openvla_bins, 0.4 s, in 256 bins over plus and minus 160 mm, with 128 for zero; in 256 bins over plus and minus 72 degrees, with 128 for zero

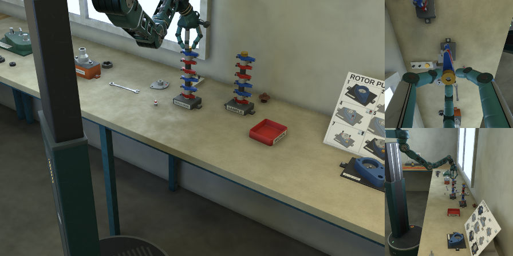R -19 -349 1977, -3 85 53, -91 20 -36, 32, tips 0 -24 152, 21 12 152, -21 12 152. Base. Camera 1037, 2 -85 -53

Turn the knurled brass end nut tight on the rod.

128 128 128 130 88 102 41 128 131 128 125 127 128 129 127 128 128 128 128
